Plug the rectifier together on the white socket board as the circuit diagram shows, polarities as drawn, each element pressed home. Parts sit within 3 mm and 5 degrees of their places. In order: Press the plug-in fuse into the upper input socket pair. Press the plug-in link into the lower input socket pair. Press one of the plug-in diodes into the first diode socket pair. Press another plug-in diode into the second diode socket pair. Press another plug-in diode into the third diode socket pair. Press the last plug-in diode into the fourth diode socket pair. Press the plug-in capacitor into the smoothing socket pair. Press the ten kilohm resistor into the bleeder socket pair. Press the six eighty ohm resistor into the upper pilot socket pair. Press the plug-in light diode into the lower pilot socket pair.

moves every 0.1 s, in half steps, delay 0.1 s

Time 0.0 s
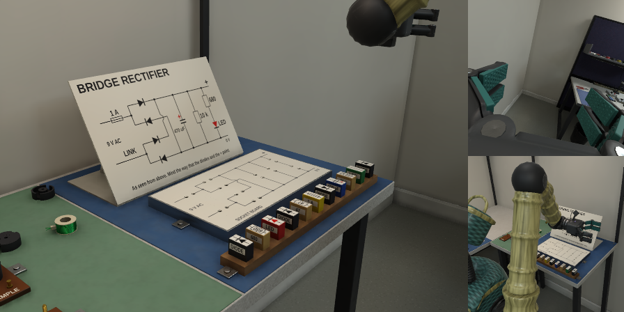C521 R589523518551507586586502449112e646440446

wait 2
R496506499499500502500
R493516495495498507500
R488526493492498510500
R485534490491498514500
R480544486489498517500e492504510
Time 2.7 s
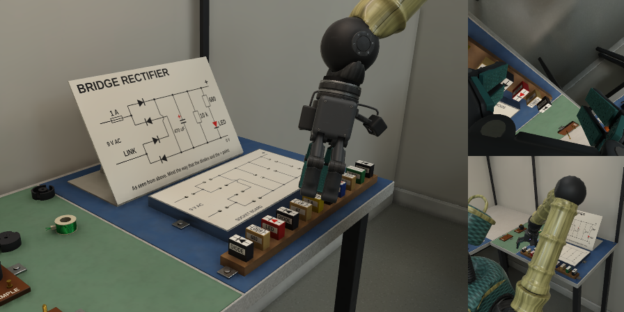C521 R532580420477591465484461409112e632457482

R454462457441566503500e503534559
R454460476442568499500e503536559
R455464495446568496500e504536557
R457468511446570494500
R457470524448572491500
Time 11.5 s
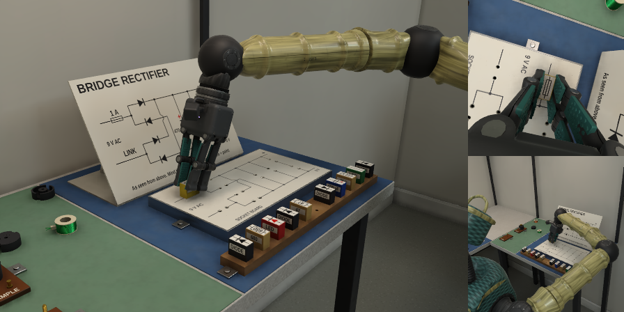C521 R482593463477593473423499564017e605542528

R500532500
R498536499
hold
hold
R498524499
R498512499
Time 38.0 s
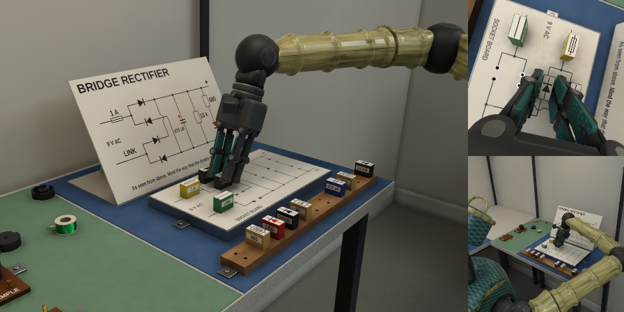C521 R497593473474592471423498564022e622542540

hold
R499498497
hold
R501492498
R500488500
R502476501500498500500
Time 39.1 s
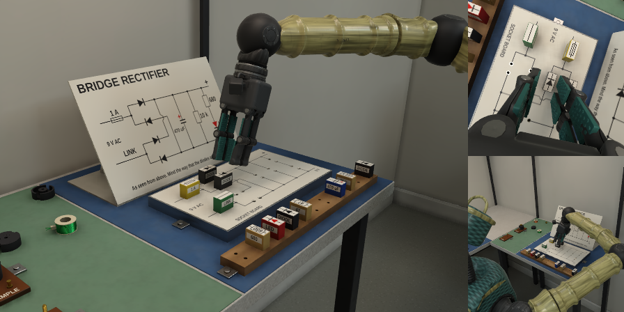C521 R501583475480594472418499557029e623537539

R593492525523442490500
R596496524527440491500
R600498525528438494500
R600496523529438496500e554484521
R602498524530440499500e562488524
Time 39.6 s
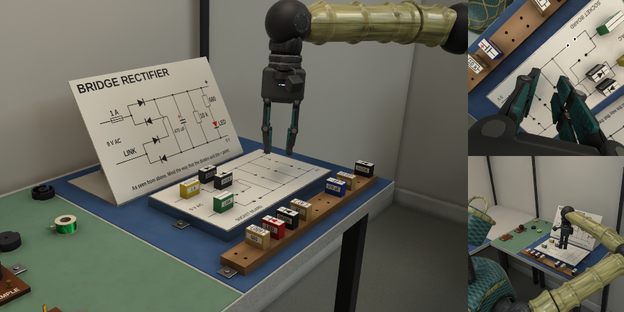C521 R523580481496599487401498512029e634531544

R602500524529440503500
R604502525528438506500
R606504526526438510500
R602508524524442511500
R594518523521446512500e614526527
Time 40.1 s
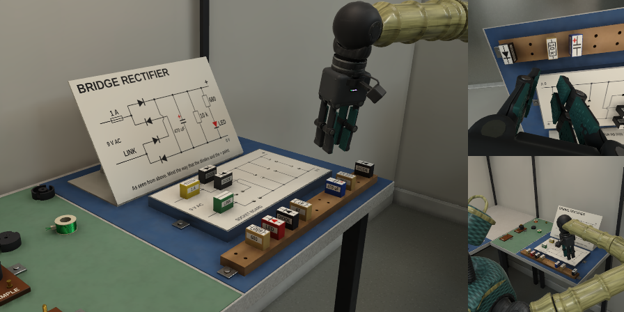C521 R551580488492599513411498455029e658529551

R575530518517456511500e600536523
R551540511510472508500
R526544506505486504500
R510542502502494501500
R503534499
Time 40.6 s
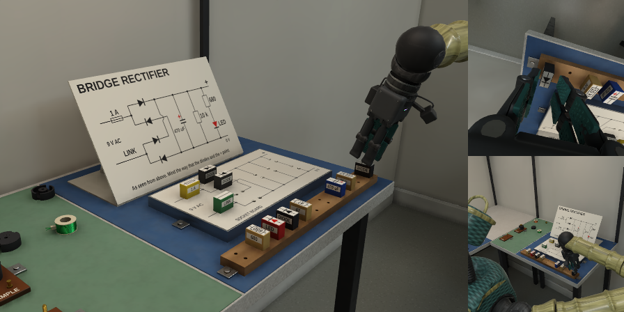C521 R572589493474594521436500423029e680536557

R501526498
R498514499
R498506499
hold
hold
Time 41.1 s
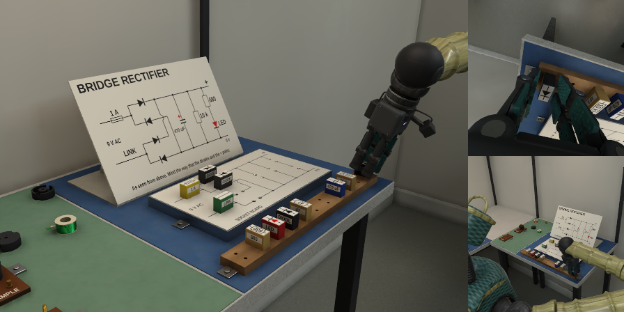C521 R572595493474594521436500423029e680539557

hold
R501498498500500500471
hold
hold
hold
hold
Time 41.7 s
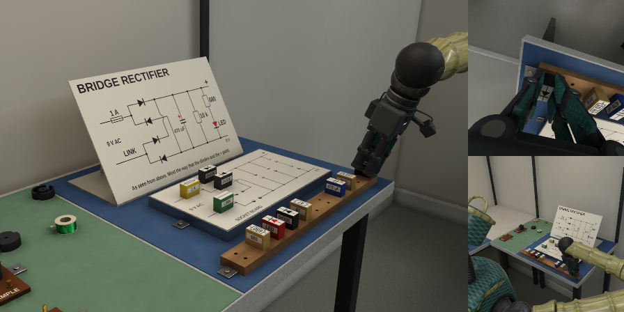C521 R572595493474594521436500423017e680539557

hold
R500492500
R500476500
R494454498500502500500e495484496
R487436495500508500500e483474494
R469432486500520500500e452456486
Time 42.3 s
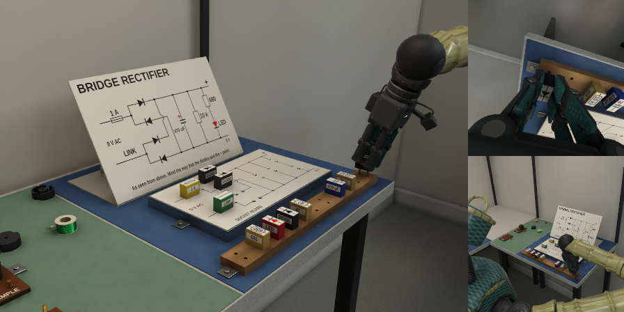C521 R572590493474594521436500423017e680537557

R444442474501536498500e410448478
R419460465501550498500e374450467
R402482458502560501500e356454456
R397494456502568501500e350460445
R393498455502570501500e357470439
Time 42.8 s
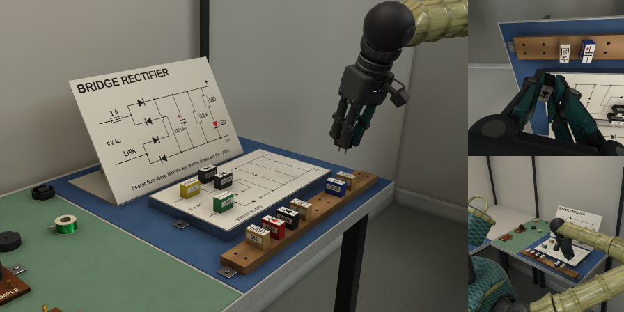C521 R555577486484594529412500453017e654524549

R391500454501570503500e369456424
R393500455501570503500e379446413
R393500455501570503500e385466413
R392508457499570502500e393466405
R397518462499566502500e404474405
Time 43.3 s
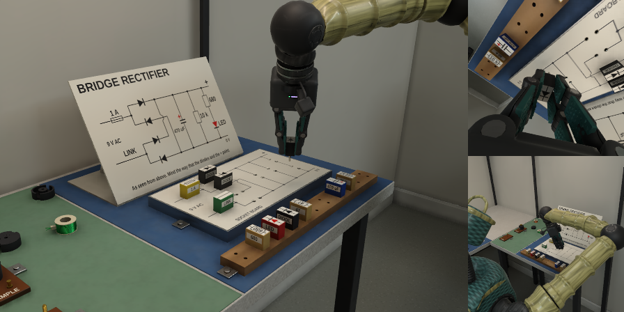C521 R525576473506594533402500519017e617513527

R410526466501556503500
R433538474501544503500
R460544487501528503500
R482538495499512502500
R496528499
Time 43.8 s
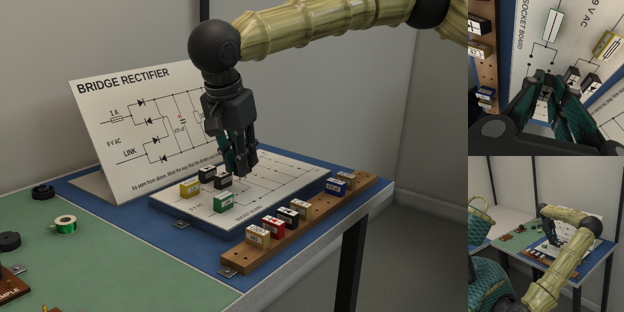C521 R504585465521594526422499563017e596514508

R500518500
hold
hold
hold
R500502500
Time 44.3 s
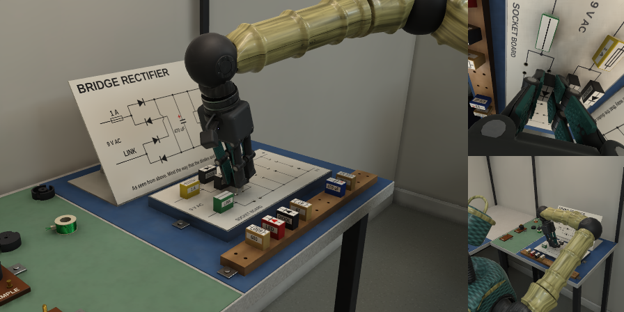C521 R503589464520595526423499563017e595516508

R500506500502500501500
R502510501
R502514501
R500518500
R499524502
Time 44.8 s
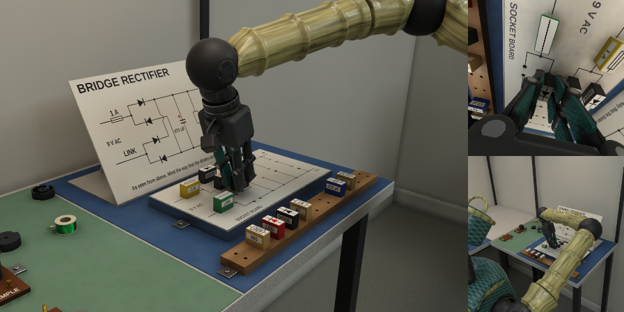C521 R503591464520595526423498563017e595517509

R499524502
R502524501
R501530503
R501536503
hold
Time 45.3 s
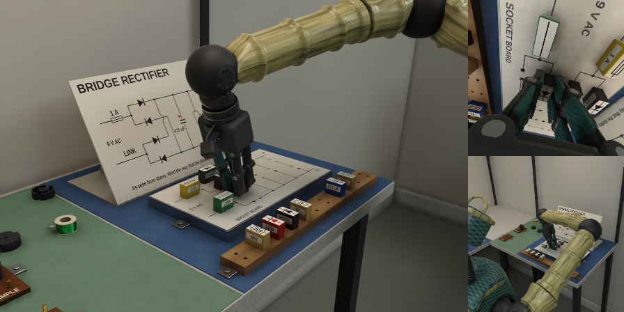C521 R503593464520594526423499563017e594518509

R501534503
R501522503
R501510503
R501504503
R501498503
hold
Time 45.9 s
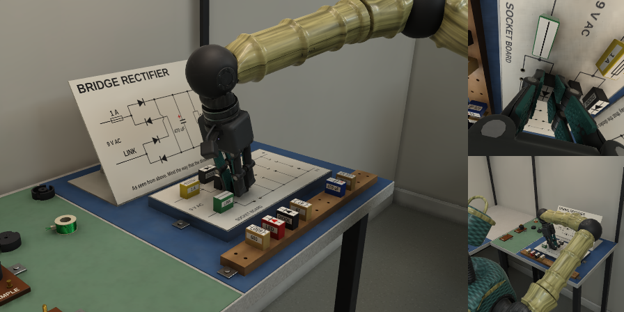C521 R503593464520594526423499563017e594518509

hold
R500500500500500500500
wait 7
R500500500500500500512
R500498500
R502496501
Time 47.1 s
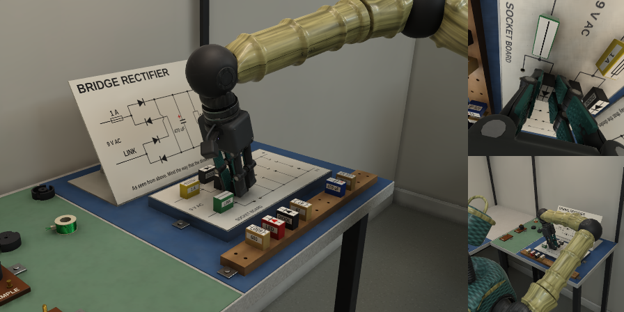C521 R503593464520595526423499563029e595518509

R502496501
R500498500
R500498500
R500496500
R500490500
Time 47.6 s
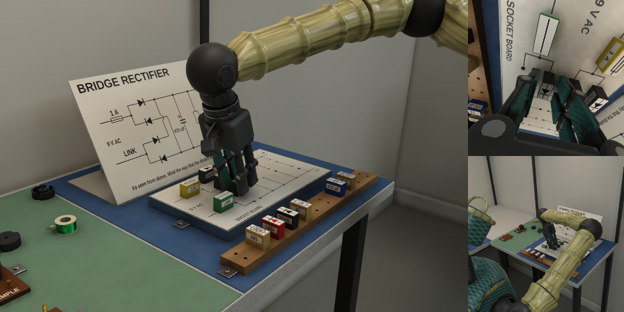C521 R503593465520595526423499563029e595518509

R501482498500502500500
R501472498
R501464496499506502500
R508464490493520506500
R515470482489532511500
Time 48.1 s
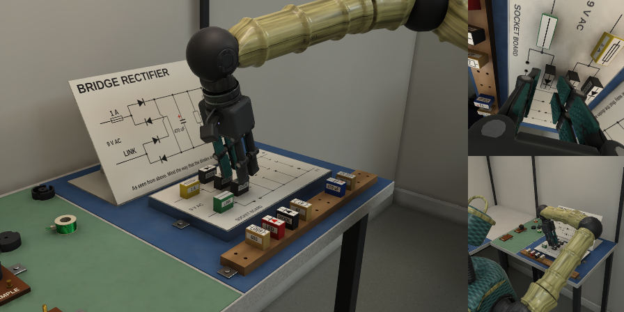C521 R504586464520595524426498567029e596515508

R523482474488546515500
R527492468486556520500
R528498466485558522500
R531498465488560525500
R531498463492560527500
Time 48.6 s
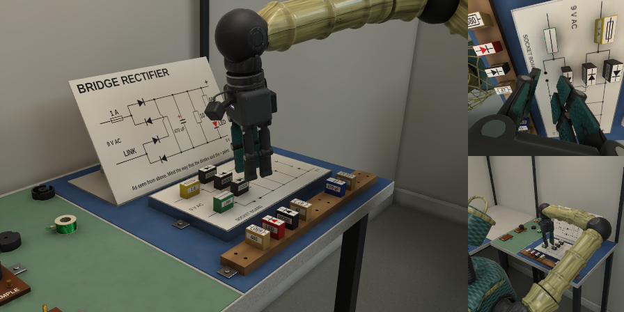C521 R510582456509600505465498594029e605511516

R532498461494560526500
R530498462496560526500e541466511
R530500462500560528500e533458498
R530500460504560527500e523442479
R531502458508560524500e512434462
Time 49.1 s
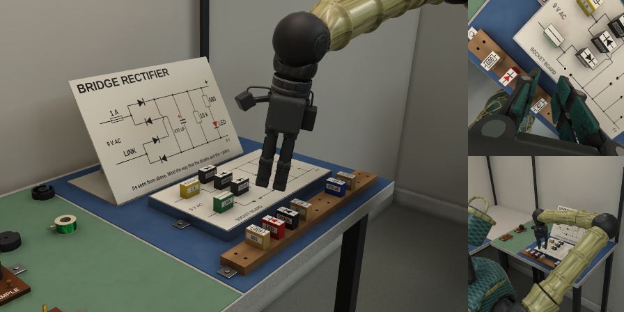C521 R519582446483599505522499597029e617502520

R528510459508556523500
R522520466510548519500
R516528476508536514500
R510536485506522507500
R505538493503510503500
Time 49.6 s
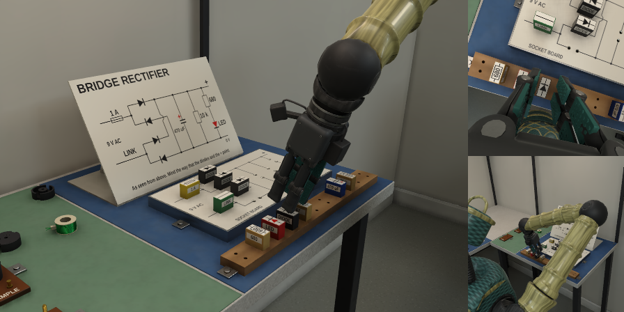C521 R525587437471593522562500579029e616487507

R501536498
R500526500
R500516500
hold
R501502498
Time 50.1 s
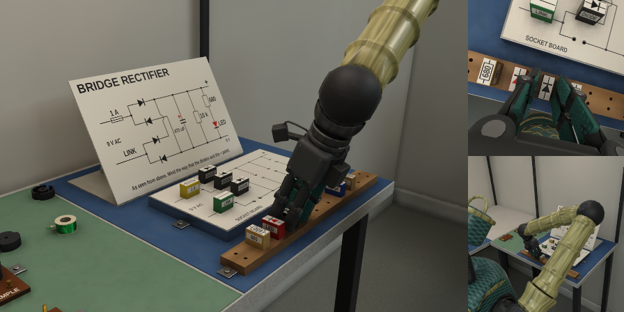C521 R525595436471593524564500577029e612488505

R500500500
hold
R500498500500500500471
hold
hold
hold
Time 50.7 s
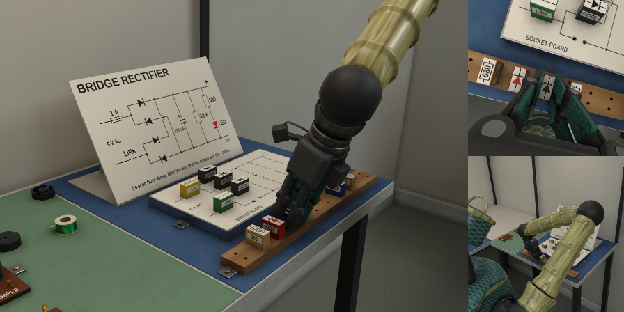C521 R525595436471593523564500577017e612488505

R500498500
R500484500
R500466500
R499446502501494498500
R497438507501486498500
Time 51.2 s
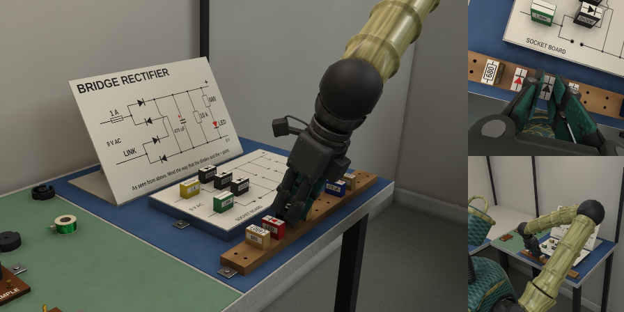C521 R525591436471593524564500577017e614487505

R492444516500470500500
R488460525500454500500
R486480531498442499500e537544570
R485494535498434499500e536560578
R483500538499430502500
